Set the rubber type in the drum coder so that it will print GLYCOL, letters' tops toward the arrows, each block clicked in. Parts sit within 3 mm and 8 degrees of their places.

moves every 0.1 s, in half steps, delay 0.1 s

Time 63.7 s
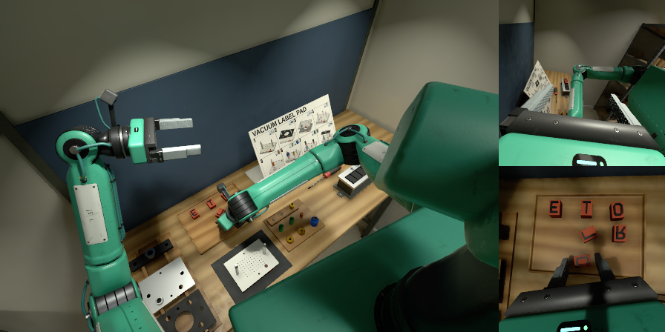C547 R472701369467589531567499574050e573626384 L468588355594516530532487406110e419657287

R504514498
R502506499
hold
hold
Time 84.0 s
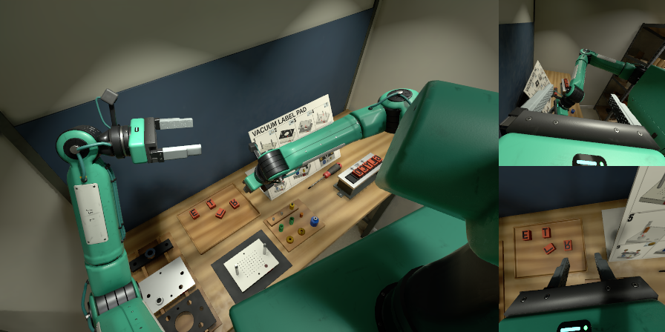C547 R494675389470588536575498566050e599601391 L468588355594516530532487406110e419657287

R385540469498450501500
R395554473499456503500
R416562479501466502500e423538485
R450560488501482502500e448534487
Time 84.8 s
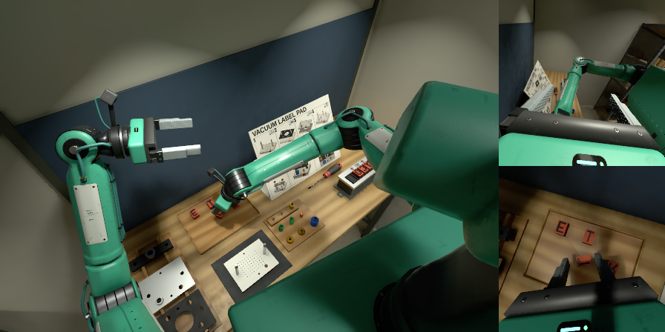C547 R465695382459589521543498590050e572612388 L468588355594516530532487406110e419657287

R503500501500500500500
hold
hold
hold
hold
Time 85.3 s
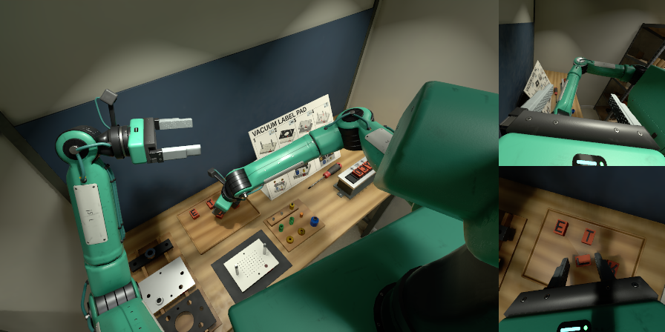C547 R465695382459589521543498590050e572613388 L468588355594516530532487406110e419657287

R504498500
R506498499
R504498500
hold
hold
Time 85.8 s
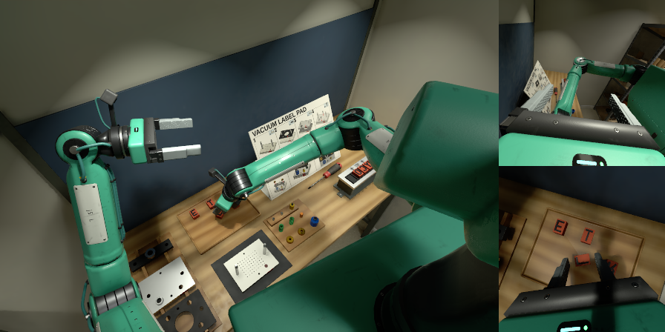C547 R465695383459589521543498590050e573613388 L468588355594516530532487406110e419657287

hold
R499514498
R497530497
R498536496
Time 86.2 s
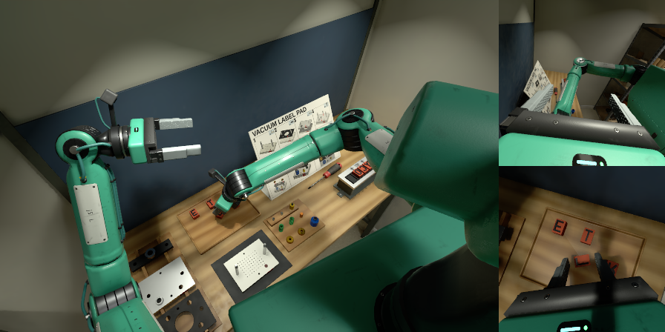C547 R465697383459589521543498590050e572613388 L468588355594516530532487406110e419657287

R501534497
R504524498
R504514498
R502504499
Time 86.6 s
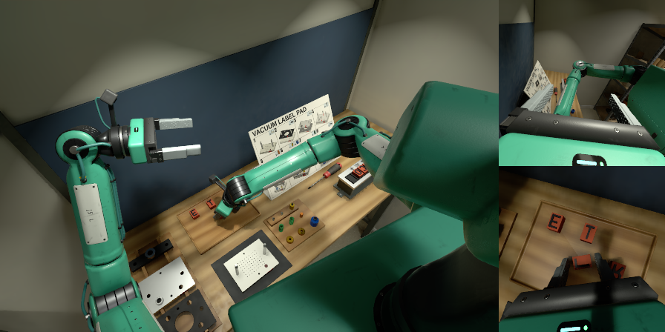C547 R465704382459589521543498590050e571618386 L468588355594516530532487406110e419657287

hold
hold
R502498499500500500470
hold
hold
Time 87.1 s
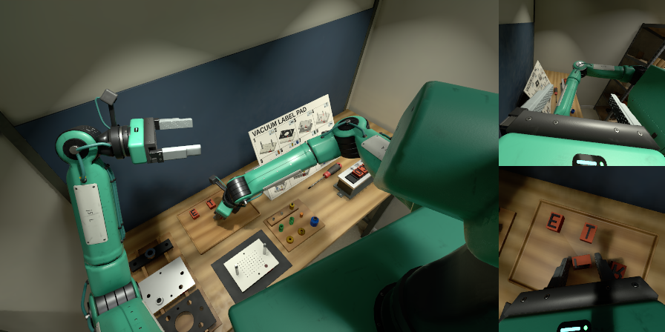C547 R465704383459589521543498590047e571619386 L468588355594516530532487406110e419657287

hold
hold
hold
R504476498e500482504
R506452499e504466509
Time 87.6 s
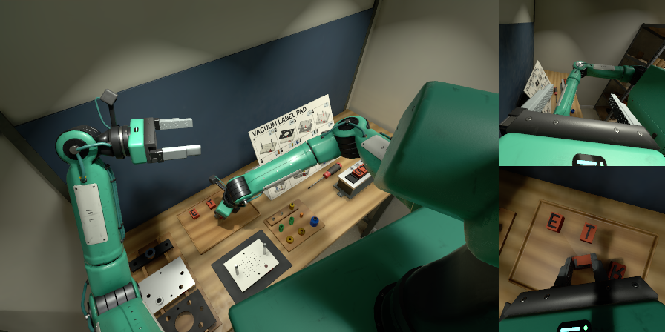C547 R465704383459589521543498590035e571619386 L468588355594516530532487406110e419657287

R519424502500498500500e525452515
R538408507500494500500e546442519
R566408514500488500500e575434521
R590420518500482500500e598436517
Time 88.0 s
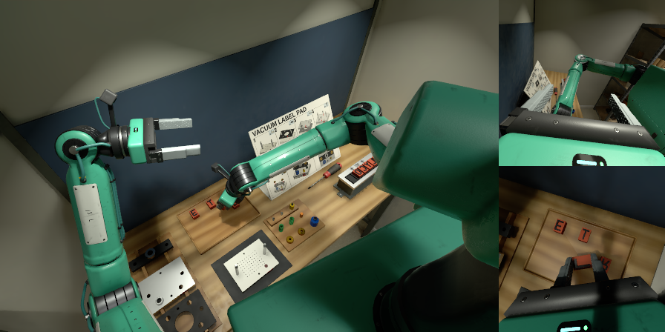C547 R470688384458588520540498592035e577609389 L468588355594516530532487406110e419657287

R607434522498476501500e619444509
R611446522498474501500e621454500
R616458524497472499500e626462491
R621464524499470498500e627466479 Le501498502
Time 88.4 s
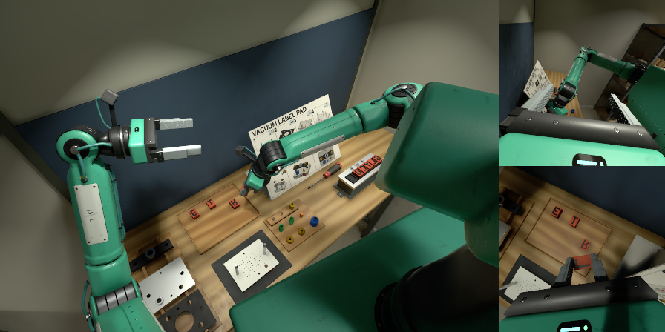C547 R492675388455588513524498597035e600597391 L468587355594516530532487406110e419657287

R625472524500468500500e629476470
R625476524500468500500
R624480525497468499500
R625484524497468499500
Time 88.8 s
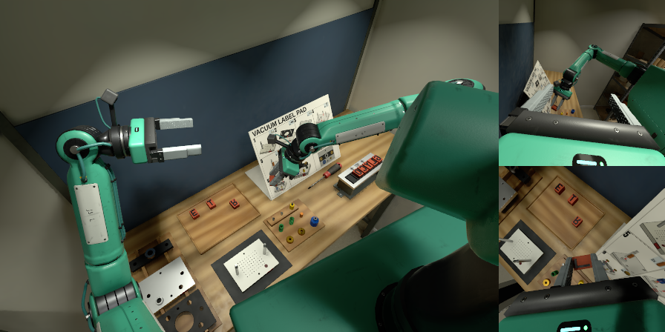C547 R518669393454589502501499600035e628591385 L468587355594516530532487406110e419657287

R624488525500470500500
R624492525500470500500
R624496525500468500500e574506446
R625500524499468498500
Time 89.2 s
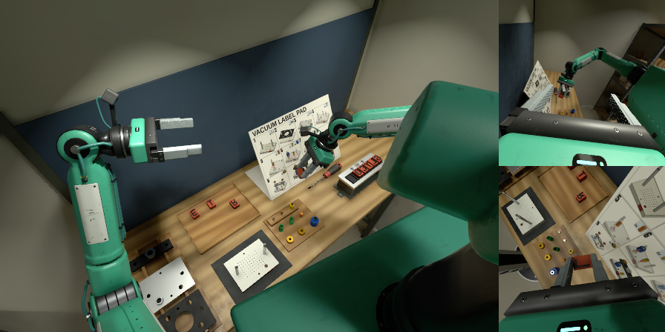C547 R544667399455589491479500598035e651593373 L468588355594516530532487406110e419657287

R625504524499468498500
R625508524499468498500
R624512525500470500500
R623518523500472500500
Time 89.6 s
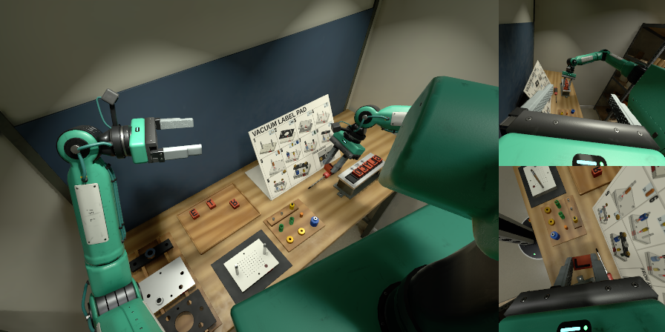C547 R571668404459589480457500590035e664594362 L468588355594516530532487406110e419656287

R614526523500474500500
R599534519499478498500
R565538512499486498500
R533538505
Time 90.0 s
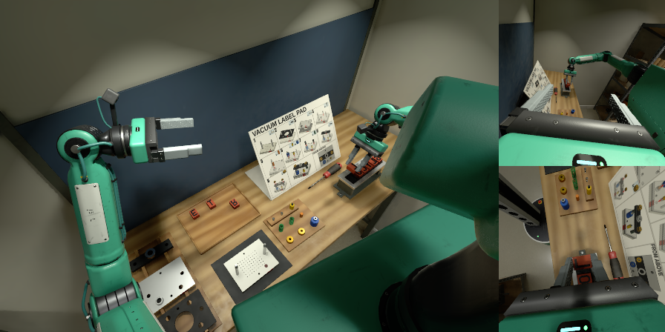C547 R594674409462588472442501581035e670596355 L468587355594516530532487406110e419656287

R511528499
R504514498
hold
hold
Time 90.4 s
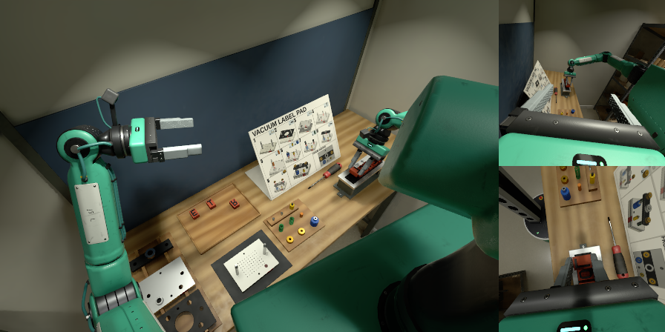C547 R596680410463588472441501581035e670598356 L468588355594516530532487406110e419656287

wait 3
R496498495
R495496494
hold
hold
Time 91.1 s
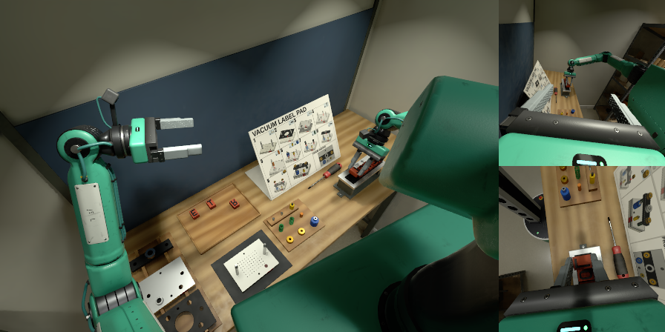C547 R596680409463588472441501581035e670598356 L468588355594516530532487406110e419656287

hold
R497506497500498500500e492494512
R494516496
R494520496
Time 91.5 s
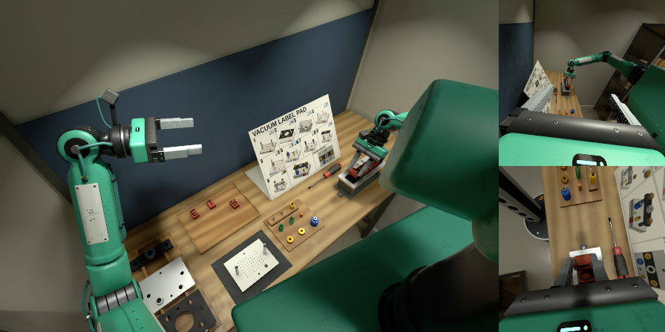C547 R595681409463588472440501580035e669597356 L468588355594516530532487406110e419657287

R498520495
R500516496
R501514497
R499510498
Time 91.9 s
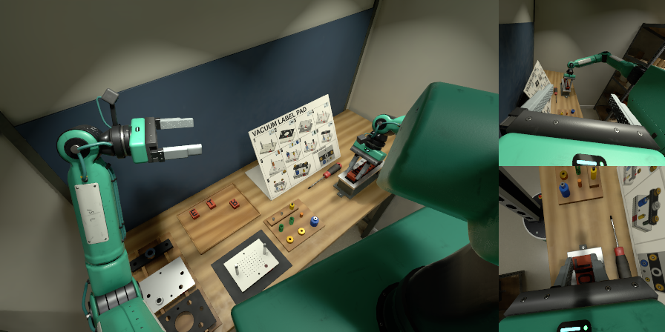C547 R595685409463588471440501580035e668598358 L468587355594516530532487406110e419657287

R499510498
R498512496
R498516496
R498518496
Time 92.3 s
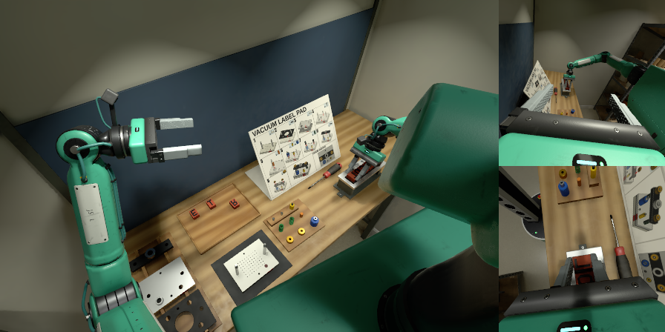C547 R595686409462588472440500580035e668598358 L468587355594516530532487406110e419657287

hold
hold
hold
R498504496
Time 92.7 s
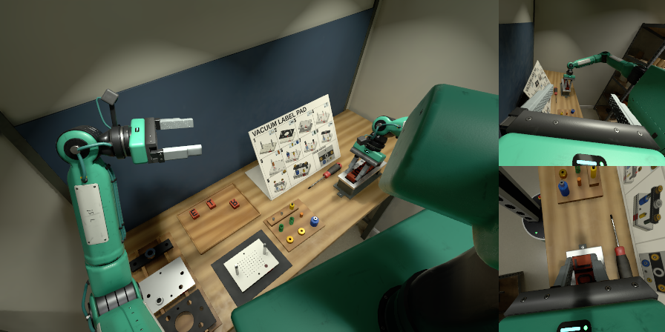C547 R595687409462588471440500580035e667599358 L468588355594516530532487406110e419657287

R501494497
R501492497
R499490498
R500494496
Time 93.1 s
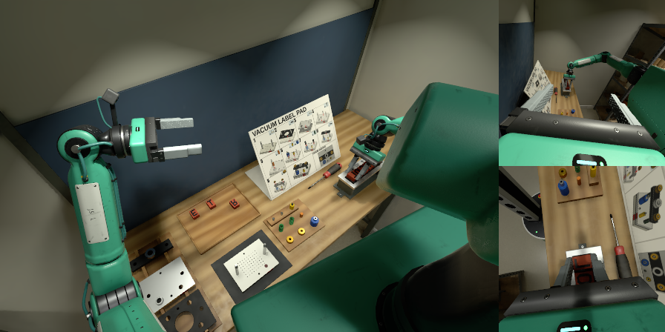C547 R595686409463588471440501580035e668598358 L468588356594516530532487406110e419657287

R500500496
R498506496
R499508498
R499510498
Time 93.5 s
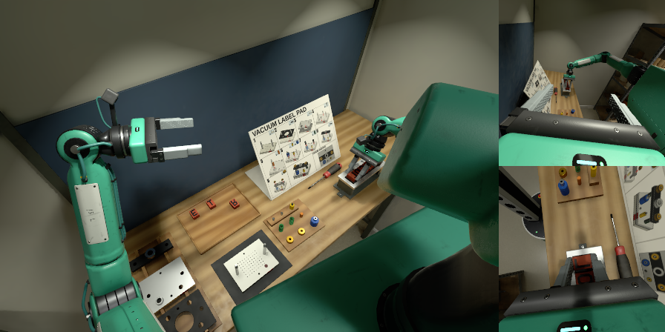C547 R595687409463588471440501580035e668598358 L468587355594516530532487406110e419657287

R498512496
R498508495
R498508495
hold
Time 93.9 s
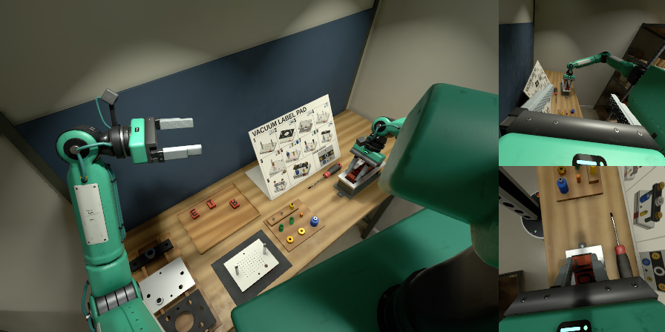C547 R596688409463589472440500580035e667599358 L468587355594516530532487406110e419657287

hold
R498506495498500501515
R498504495
R498502495
R498498495
hold
R498492496500500500500
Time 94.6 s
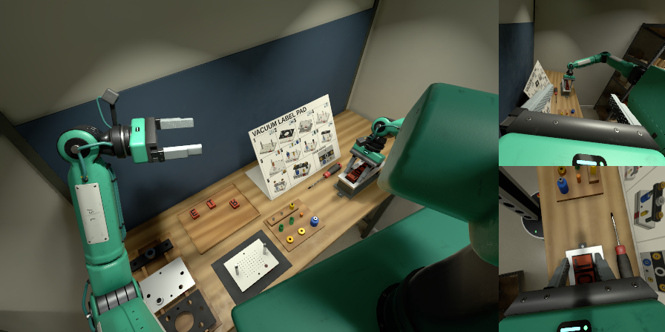C547 R595688409463589472440501580050e667599358 L468588355594516530532487406110e419657287

R498480496
R500462500500500500530
R510438507
R523416516
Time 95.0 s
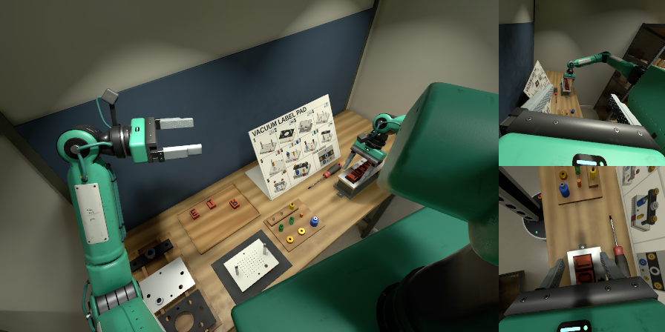C547 R596683409463589472440501580079e668598357 L468587355594516530532487406110e419657287

R543408531
R559412543
R564422548
R560432545e494486505
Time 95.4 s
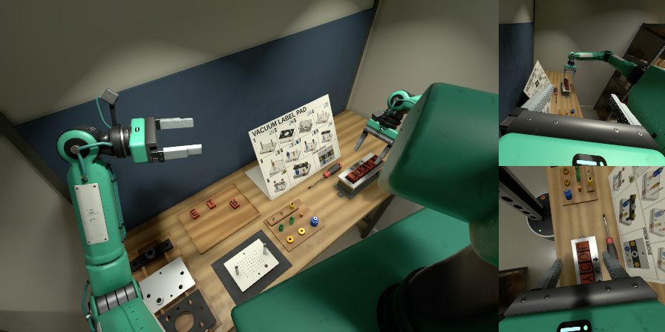C547 R606664417463588472440501580080e672595353 L468587355594516530532487406110e419657287

R546446534e492488506
R532460523e493490508
R515478509
hold
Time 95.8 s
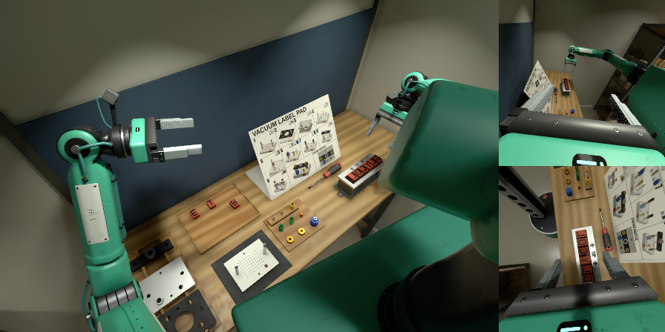C547 R615654424463588472440501580080e671593354 L468588355594516530532487406110e419657287

hold
hold
R501498497
hold
hold
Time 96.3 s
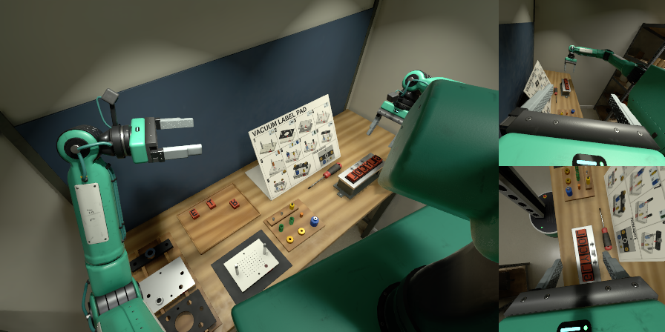C547 R615654424463588471440501580080e671593354 L468588355594516530532487406110e419657287

hold
hold
hold
hold
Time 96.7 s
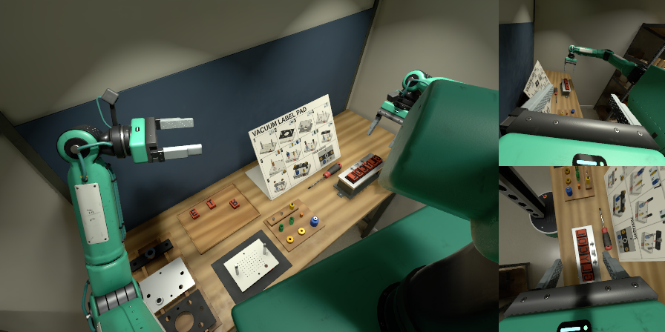C547 R615654424463588471440501580080e671593354 L468588355594516530532487406110e419657287

hold
hold
hold
hold
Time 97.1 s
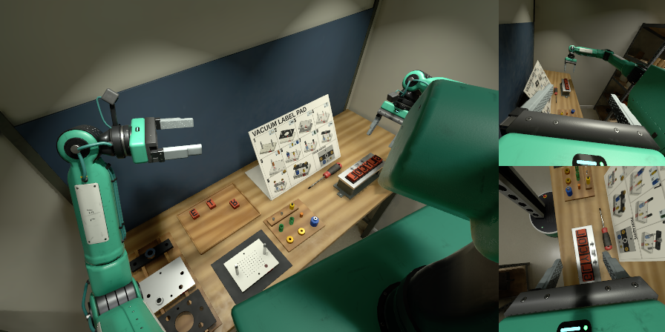C547 R615654424463588471440501580080e671593354 L468588355594516530532487406110e419657287

done
